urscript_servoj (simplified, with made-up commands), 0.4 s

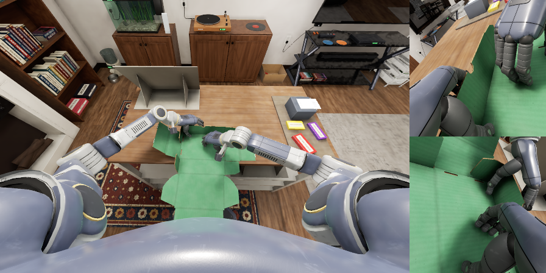R joints 51 48 -110 100 40 -46 10, 386 -34 837, 0 0 -100, 61 79 0, 61, tips 15 9 124, 21 85 125, 4 85 125, -13 85 122, -28 87 109. L joints 41 51 -91 69 98 -46 -49, 484 51 844, -9 -25 -96, -47 86 -19, 59, tips 17 -10 123, 21 -84 125, 4 -85 126, -12 -85 122, -27 -84 111. Torso joints 636. Base. Head 0 60. Camera 68 0 1484, 52 0 -86, 0 -100 0
right: servoj([0.8923, 0.8364, -1.9129, 1.7416, 0.6993, -0.8075, 0.1688])
right: rq_move(94)
right: set_thumb([0.015, 0.009, 0.124])
right: set_index([0.021, 0.085, 0.125])
right: set_middle([0.004, 0.085, 0.125])
right: set_ring([-0.013, 0.085, 0.122])
right: set_little([-0.028, 0.087, 0.109])
left: servoj([0.7232, 0.8909, -1.5905, 1.2024, 1.7095, -0.7946, -0.8597])
left: rq_move(97)
left: set_thumb([0.017, -0.010, 0.123])
left: set_index([0.021, -0.084, 0.125])
left: set_middle([0.004, -0.085, 0.126])
left: set_ring([-0.012, -0.085, 0.122])
left: set_little([-0.027, -0.084, 0.111])
set_torso([0.636])
set_base([0.000, 0.000, 0.0000])
set_head([0.0010, 1.0473])

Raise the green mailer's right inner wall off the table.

right: servoj([0.8648, 0.9203, -1.7824, 1.8477, 0.7938, -0.9740, 0.2085])
right: rq_move(96)
right: set_thumb([0.015, 0.010, 0.124])
right: set_index([0.021, 0.084, 0.125])
right: set_middle([0.004, 0.084, 0.125])
right: set_ring([-0.013, 0.084, 0.122])
right: set_little([-0.028, 0.088, 0.110])
left: servoj([0.7293, 0.8526, -1.5861, 1.1777, 1.7217, -0.7843, -0.9213])
left: rq_move(93)
left: set_thumb([0.013, -0.008, 0.125])
left: set_little([-0.028, -0.088, 0.109])
set_torso([0.634])
set_base([0.000, 0.000, -0.0001])
set_head([0.0038, 1.0459])
